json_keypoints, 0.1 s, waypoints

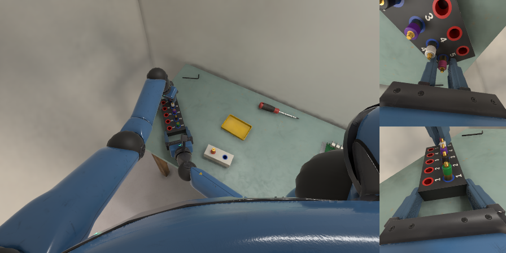R 496 -58 23, 94 0 -34, 0 -100 0, 90. L 673 -71 56, 24 -20 -95, 64 77 0, 26. Camera 94 -17 803, 47 -12 -87, -25 -97 0
{"right": {"points": [383.4, -58.3, 63.7, 496.1, -3.0, 23.3, 496.6, -112.7, 23.3]}, "left": {"points": [643.7, -47.1, 170.1, 687.2, -53.6, 56.1, 657.8, -88.8, 56.1]}}

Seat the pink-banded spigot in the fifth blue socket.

{"right": {"points": [384.9, -58.6, 64.5, 497.3, -1.2, 23.0, 497.7, -115.2, 23.0]}, "left": {"points": [644.1, -47.4, 173.8, 687.3, -53.8, 59.7, 658.0, -89.0, 59.8]}}
